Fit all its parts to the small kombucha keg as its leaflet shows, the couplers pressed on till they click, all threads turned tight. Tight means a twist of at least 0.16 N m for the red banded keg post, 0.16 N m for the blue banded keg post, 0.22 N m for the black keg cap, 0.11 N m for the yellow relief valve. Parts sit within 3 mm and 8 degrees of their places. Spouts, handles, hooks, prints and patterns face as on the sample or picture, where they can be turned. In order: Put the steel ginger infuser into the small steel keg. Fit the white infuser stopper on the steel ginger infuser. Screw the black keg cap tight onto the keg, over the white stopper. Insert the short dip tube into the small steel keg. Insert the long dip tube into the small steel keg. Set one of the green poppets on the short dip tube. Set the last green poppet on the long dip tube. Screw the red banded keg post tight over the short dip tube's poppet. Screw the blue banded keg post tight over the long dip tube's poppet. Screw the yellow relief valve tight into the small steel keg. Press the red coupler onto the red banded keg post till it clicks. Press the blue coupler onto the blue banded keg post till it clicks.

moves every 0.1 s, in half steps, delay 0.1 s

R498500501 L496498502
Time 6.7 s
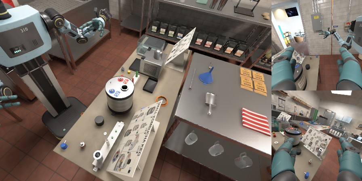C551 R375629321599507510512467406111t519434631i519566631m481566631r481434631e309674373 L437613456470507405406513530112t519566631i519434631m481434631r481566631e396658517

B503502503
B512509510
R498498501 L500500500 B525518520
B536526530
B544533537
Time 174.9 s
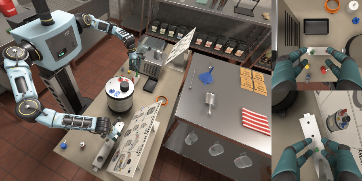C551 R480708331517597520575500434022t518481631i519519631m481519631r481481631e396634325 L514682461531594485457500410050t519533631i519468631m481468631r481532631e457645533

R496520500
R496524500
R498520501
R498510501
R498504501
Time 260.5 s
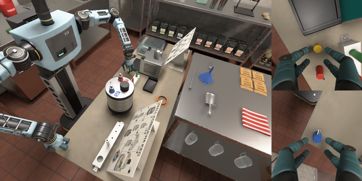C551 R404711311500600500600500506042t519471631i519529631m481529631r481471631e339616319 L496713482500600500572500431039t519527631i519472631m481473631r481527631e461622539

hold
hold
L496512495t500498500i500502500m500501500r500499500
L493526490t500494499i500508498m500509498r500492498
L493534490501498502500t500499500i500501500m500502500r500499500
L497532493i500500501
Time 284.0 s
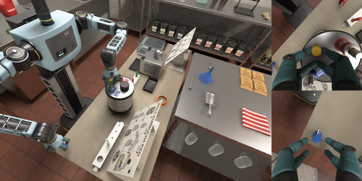C551 R404711310500600500600500506042t519471631i519529631m481529631r481471631e339615319 L470669400500600500596500527018t519516629i519482630m481496625r481506626e482618476

L476498509500646500500t499474487i500541474m500526482r500473482
L477498513501644502500t500475487i500540474m500525482r500474482
L482498517500646500500t500476488i500539476m500524483r500475483
L483498521500646500500t500477489i500537478m500522485r500477485
L489498523500646500500t500478490i500536480m500521486r500478486
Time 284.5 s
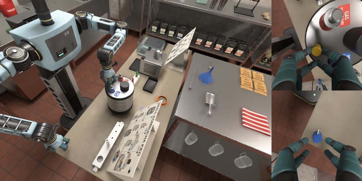C551 R404711310500600500600500506042t519471631i519529631m481529631r481471631e339615319 L466669402500600500561500421018t518516630i519482630m481496626r481506626e482617477

L492498526500644500500i500535480r500479487
L499498527500644500500t500479490i500534481m500520487
L504498527500646500500t500479491i500534482m500519488r500480488
L509498524501646502500t500480491i500533482r500481488
L513498523500646500500i500532483m500518489r500481489
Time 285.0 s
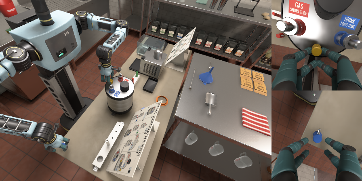C551 R404711310500600500600500506042t519471631i519529631m481529631r481471631e339615319 L465669407500600500459500409018t518517630i519482630m481496626r481506627e483617482

L517500518500646500500t500481492m500517490r500482490
L520500515500646500500i500531484r500483490
L522498510500646500500i500530484m500516490
L522498505500644500500t500482492i500529485m500516491r500484491
L522500501500646500500m500515491
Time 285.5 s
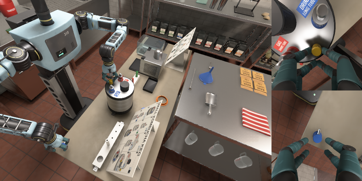C551 R404711310500600500600500506042t519471631i519529631m481529631r481471631e339615319 L468669409500600500401500483018t518517630i519482630m481496626r481506627e483616484

L522500496500646500500t500482493i500528486r500485492
L520500491500646500500t500483493m500514492
L516498488500646500500e499492483
L512500483500646500500e499490483
L509500482500638500500
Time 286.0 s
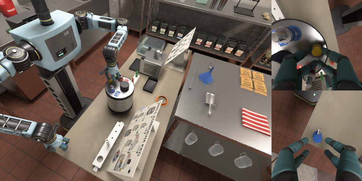C551 R404711310500600500600500506042t519471631i519529631m481529631r481471631e339615319 L473669408500600500438500579019t518517630i519482630m481495627r481506627e483616483

L505500487500598500500i499527487m500513492r500486492
hold
hold
hold
Li499527487
